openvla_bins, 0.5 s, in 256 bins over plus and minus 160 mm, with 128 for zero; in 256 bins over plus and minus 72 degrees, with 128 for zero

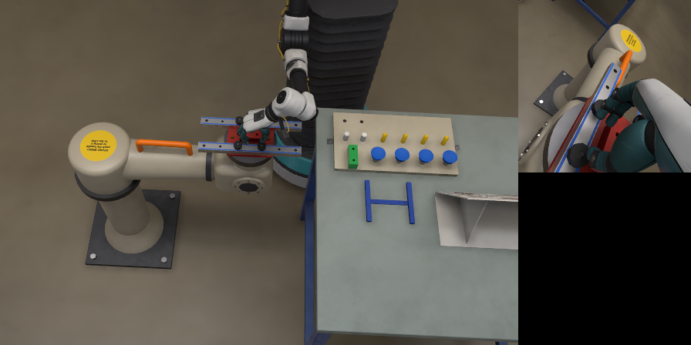R -15 -109 1854, -2 47 88, -100 -1 -2, 34, tips 15 23 124, 24 73 125, 6 72 125, -10 40 66, -22 39 59. Base. Camera 2524, 2 -47 -88

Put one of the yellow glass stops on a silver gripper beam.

184 129 128 130 90 58 91 128 127 128 128 126 128 128 128 128 128 128 128 128 128 128 128 128 128
